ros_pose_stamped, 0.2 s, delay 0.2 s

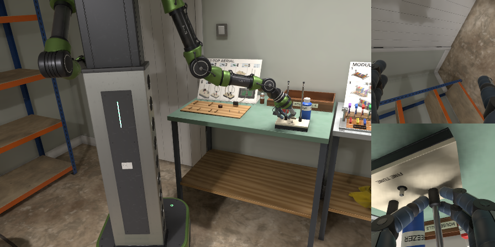R 184 -783 793, 46 -32 -83, 64 77 6, 13, tips 0 -15 145, 12 18 147, -12 13 147. L 316 223 959, 87 0 -50, -50 0 -87, 126, tips 0 75 145, 12 -74 147, -12 -74 147. Base. Camera -1282 -335 1367, 93 6 -37, 4 -100 -6
right_pose: {position: {x: 0.1838, y: -0.7825, z: 0.7926}, orientation: {x: 0.334, y: 0.895, z: -0.073, w: 0.286}}
right_gripper: {position: 0.0131}
right_thumb: {thumb_x: 0.0000, thumb_y: -0.0147, thumb_z: 0.1453}
right_index: {index_x: 0.0115, index_y: 0.0177, index_z: 0.1474}
right_middle: {middle_x: -0.0115, middle_y: 0.0133, middle_z: 0.1466}
left_pose: {position: {x: 0.3156, y: 0.2226, z: 0.9592}, orientation: {x: -0.612, y: 0.613, z: -0.354, w: 0.353}}
left_gripper: {position: 0.1261}
left_thumb: {thumb_x: 0.0000, thumb_y: 0.0751, thumb_z: 0.1455}
left_index: {index_x: 0.0115, index_y: -0.0740, index_z: 0.1466}
left_middle: {middle_x: -0.0115, middle_y: -0.0740, middle_z: 0.1466}
base: {forward: 0.0000, left: 0.0000, turn_left: 0.000}

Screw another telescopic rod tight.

right_pose: {position: {x: 0.1836, y: -0.7830, z: 0.7903}, orientation: {x: 0.334, y: 0.895, z: -0.074, w: 0.286}}
right_gripper: {position: 0.0074}
right_thumb: {thumb_x: 0.0000, thumb_y: -0.0123, thumb_z: 0.1448}
right_index: {index_x: 0.0115, index_y: 0.0137, index_z: 0.1463}
right_middle: {middle_x: -0.0115, middle_y: 0.0109, middle_z: 0.1469}
left_pose: {position: {x: 0.3155, y: 0.2219, z: 0.9594}, orientation: {x: -0.613, y: 0.613, z: -0.354, w: 0.353}}
left_thumb: {thumb_x: 0.0000, thumb_y: 0.0752, thumb_z: 0.1454}
left_index: {index_x: 0.0115, index_y: -0.0741, index_z: 0.1465}
left_middle: {middle_x: -0.0115, middle_y: -0.0741, middle_z: 0.1465}
